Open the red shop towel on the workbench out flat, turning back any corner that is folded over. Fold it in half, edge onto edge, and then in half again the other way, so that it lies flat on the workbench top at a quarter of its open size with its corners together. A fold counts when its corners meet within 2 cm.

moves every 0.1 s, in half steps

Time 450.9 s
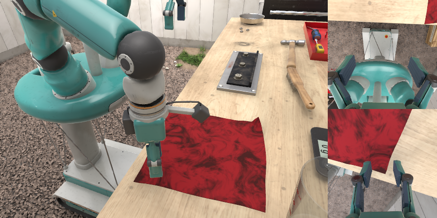C535 R486589334502600501504501400042e430514377 L502549439500600500461500408096e470492503

R479506488501490503500
hold
hold
hold
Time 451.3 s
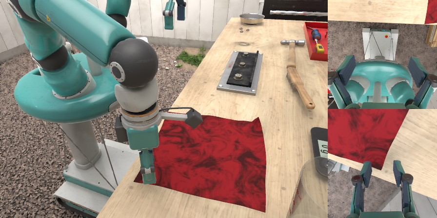C535 R482591332500600502510502401042e429514377 L502549439500600500461500408096e470492503

R500498500
hold
R500500500
hold
hold
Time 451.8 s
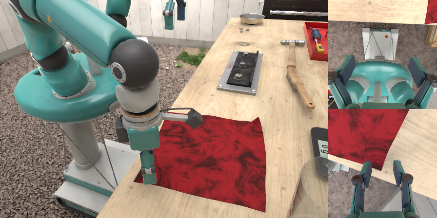C535 R482591331500600502510502401042e430515376 L502549439500600500461500408096e470492503

hold
R498514503
R497532505500502500500
R496538502
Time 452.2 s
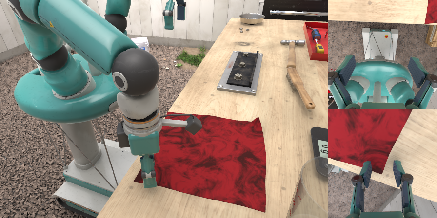C535 R482596332500600502509502400042e430515376 L502549439500600500461500408096e470492503

R497532501
R499522502
R499510502500502500491
R500504504
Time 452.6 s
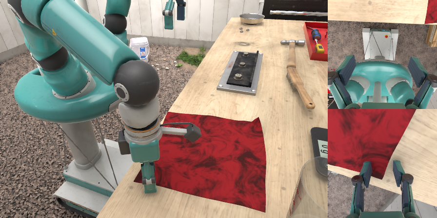C535 R482599332500600502508502400042e430517375 L502548439500600500461500408096e470492503

R499502509500500500483
R498502511
R499504509498500499483
R498504508
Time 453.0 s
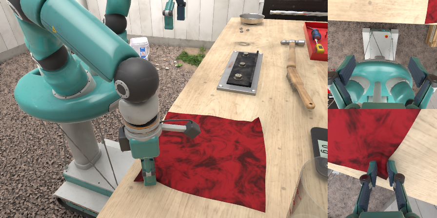C535 R482599334500600501509501400017e430515376 L502548439500600500461500408096e470492503

R498504508500500500490
R498506511
R498506511499500502494
R498506511499500502495
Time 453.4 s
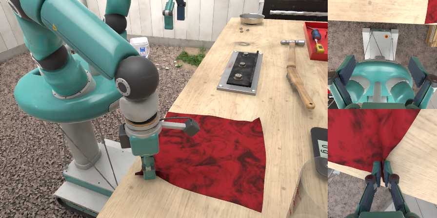C535 R482599336500600501508501400005e429514377 L502548439500600500461500408096e470492503

R498506511
hold
hold
hold
R499490506
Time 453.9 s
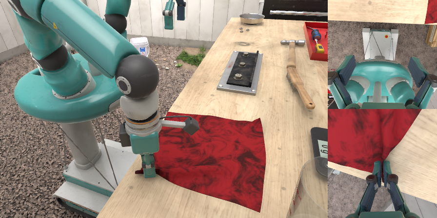C535 R482599337500600501508501400002e429513377 L502548439500600500461500408096e470492503

R500474512500502500500
R503454515500508500500
R506440522500512500500
R511432537500518500500
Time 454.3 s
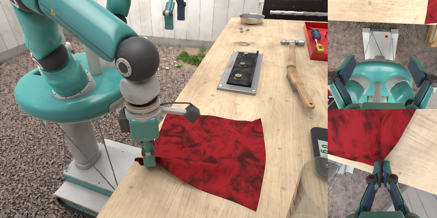C535 R482591340500600501503501400002e427509380 L502548439500600500461500408096e470492503

R516434553500526500500
R522446570500534500500
R525462581500540500500
R526478587500542500500
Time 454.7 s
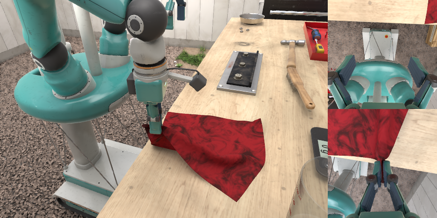C535 R487580355500600500479500402002e426502388 L502548439500600500461500408096e470492503

R527492589500544500500
R527508589500546500500
R527524585500544500500
R523540573500536500500
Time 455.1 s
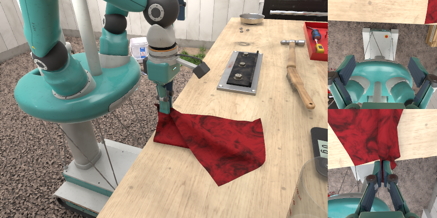C535 R492581372500600500452500412002e428499394 L502548439500600500461500408096e470492503

R517552558501528498500
R512554539501516498500
R507548525
R504538514502502501500
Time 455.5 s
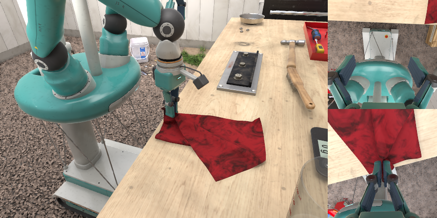C535 R496593383500600499438500422002e433501395 L502549439500600500461500408096e470492503

R502528508
R500514504
hold
hold
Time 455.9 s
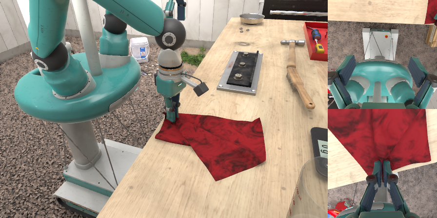C535 R496597384500600500437500422002e435502395 L502549439500600500461500408096e470492503

R500496500
R500496500500500500515
R500494500
R500492500498500499529
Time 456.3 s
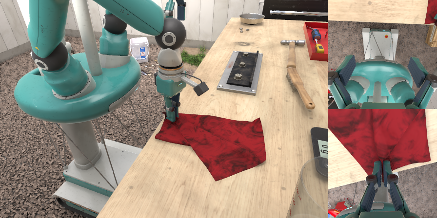C535 R496597384500600500437500422003e435502395 L502549439500600500461500408096e470492503

R499490502
R498486499
R500466493
R505446480501498498500
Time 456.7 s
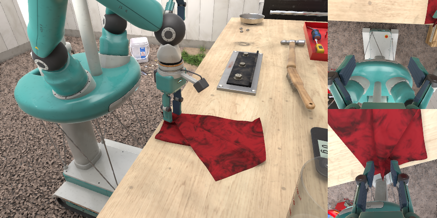C535 R496593384500600499437499422031e434501395 L502549439500600500461500408096e470492503

R521440447499494495500
R535450414497490494500
R545470394495488493500
R550488386494486490497
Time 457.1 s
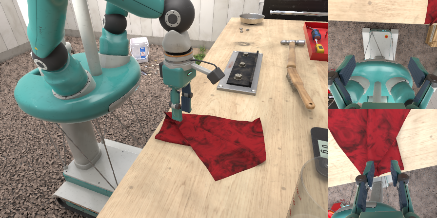C535 R502584370504600498441501419031e435505392 L502548439500600500461500408096e470492503

R549498383494484487500
R548506385494484487500
R542520395493486489500
R537532411493490492500
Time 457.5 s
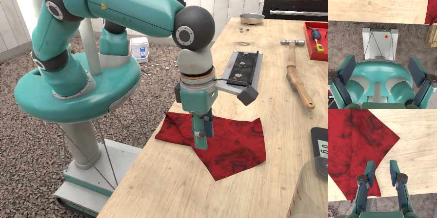C535 R514585343513599495452502412028e445519383 L502549439500600500461500408096e470492503

R526532434496494495500
R517526459498496496500
R509514480
hold
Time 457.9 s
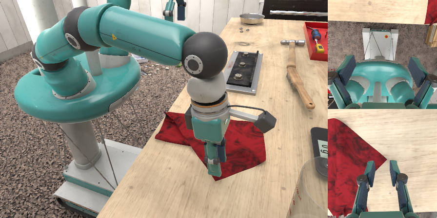C535 R518591333516599494455502411028e451532379 L502549439500600500461500408096e470492503

hold
hold
hold
R499514495499496497500
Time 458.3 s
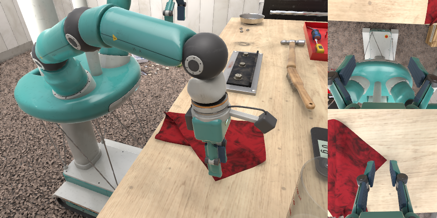C535 R518591333516599494455502411028e451532379 L502549439500600500461500408096e470492503

R498530487498494496500
R498534487
R499530495498498499500
R498520499
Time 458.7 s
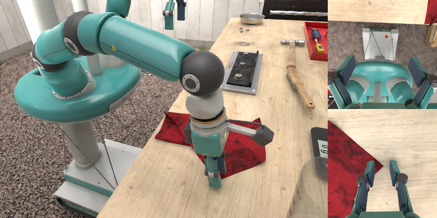C535 R518598331518598493458502409028e450534378 L502549439500600500461500408096e470492503

R497508501500500500491
R501504503
R502504508500500500481
R503504511
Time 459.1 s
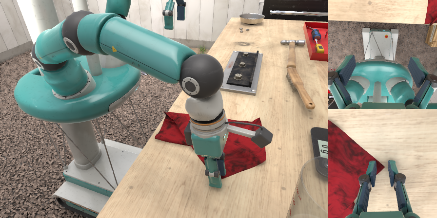C535 R518598332519598493458502409017e450533378 L502549439500600500461500408096e470492503

R504506509500500500482
R504506509
R504506509
R502506508
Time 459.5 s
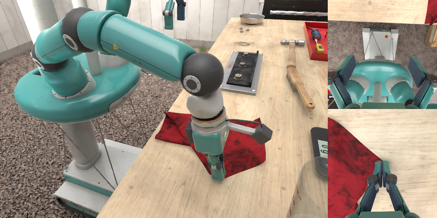C535 R519599333519598493458502409000e450532379 L502548439500600500461500408096e470492503

hold
hold
hold
R498496499502500501510
R495484493502500501529
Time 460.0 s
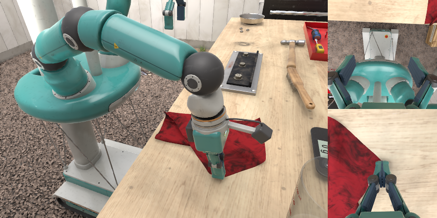C535 R519599334518598493458502409000e450532379 L502549439500600500461500408096e470492503

R493470484
R491462483
R493464492
R497470498
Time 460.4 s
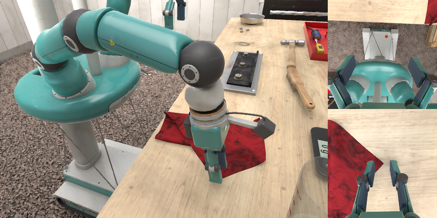C535 R518592331518598494458502409029e450533378 L502548439500600500461500408096e470492503

R500480500
hold
hold
R500516500501500505505
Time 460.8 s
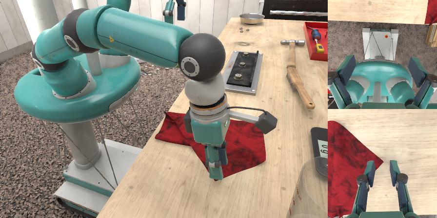C535 R518590331518598494458502409029e450533379 L502549439500600500461500408096e470492503

R501534503505500512500
R502542504
R501534503501500505500
R497518501
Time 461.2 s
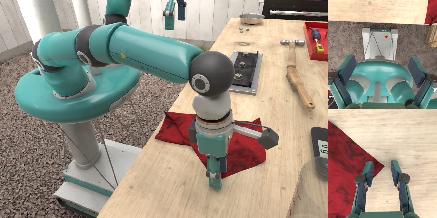C535 R518598331512599496458502409034e455542379 L502549439500600500461500408096e470492503

R499508502500500500492
R501504503
R503504506500498500483
R502504508
